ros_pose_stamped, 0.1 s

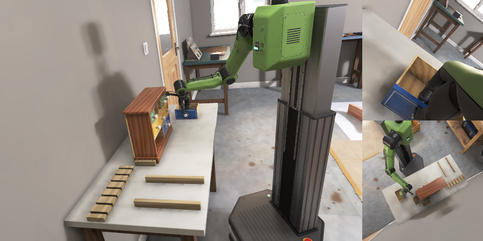R 363 -497 58, 0 -1 -100, -40 -92 1, 2, tips 15 37 124, 21 53 126, 5 54 125, -12 54 121. Base. Camera 665 910 663, -17 -89 -42, -96 24 -11
pose: {position: {x: 0.3633, y: -0.4970, z: 0.0576}, orientation: {x: 0.979, y: -0.205, z: -0.001, w: 0.005}}
gripper: {position: 0.0020}
thumb: {thumb_x: 0.0154, thumb_y: 0.0367, thumb_z: 0.1244}
index: {index_x: 0.0206, index_y: 0.0535, index_z: 0.1259}
middle: {middle_x: 0.0047, middle_y: 0.0539, middle_z: 0.1247}
ring: {ring_x: -0.0123, ring_y: 0.0539, ring_z: 0.1208}
base: {forward: 0.0000, left: 0.0000, turn_left: 0.000}

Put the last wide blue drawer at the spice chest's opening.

pose: {position: {x: 0.3641, y: -0.4965, z: 0.0629}, orientation: {x: 0.979, y: -0.206, z: -0.002, w: 0.004}}
gripper: {position: 0.0000}
thumb: {thumb_x: 0.0191, thumb_y: 0.0705, thumb_z: 0.1076}
index: {index_x: 0.0193, index_y: 0.0322, index_z: 0.1159}
middle: {middle_x: 0.0049, middle_y: 0.0452, middle_z: 0.1203}
ring: {ring_x: -0.0119, ring_y: 0.0513, ring_z: 0.1199}
